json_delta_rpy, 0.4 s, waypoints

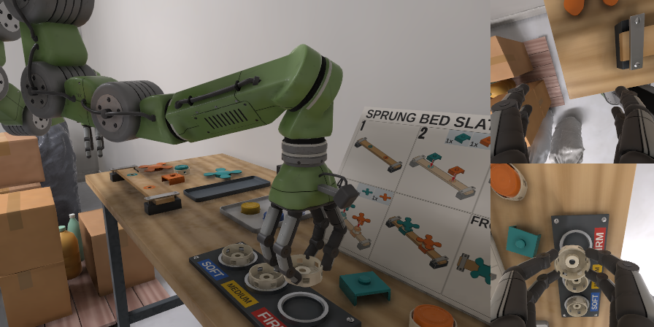R 210 -649 79, 0 1 -100, -97 24 0, 39, tips 19 -28 146, 18 27 146, -18 27 146, -18 -28 146. L 379 378 88, 0 0 -100, -47 -88 0, 126, tips 18 74 147, 18 -74 147, -18 -74 147, -18 74 147. Base. Camera -193 -935 347, 69 68 -24, 69 -72 -3

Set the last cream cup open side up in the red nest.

{"right": {"position": {"x": -8.7, "y": -11.2, "z": -28.0}, "rotation": {"roll": -0.7, "pitch": 0.2, "yaw": 0.0}, "grip": 0.19, "thumb": {"thumb_x": -0.4, "thumb_y": 16.5, "thumb_z": -5.2}, "index": {"index_x": 0.0, "index_y": -22.6, "index_z": -7.3}, "middle": {"middle_x": 0.0, "middle_y": -24.2, "middle_z": -8.1}, "ring": {"ring_x": 0.0, "ring_y": 23.9, "ring_z": -8.1}}, "left": {"position": {"x": 0.1, "y": 1.0, "z": -0.6}}, "base": {"forward": 0.2, "left": 0.1, "turn_left": 0.0}}
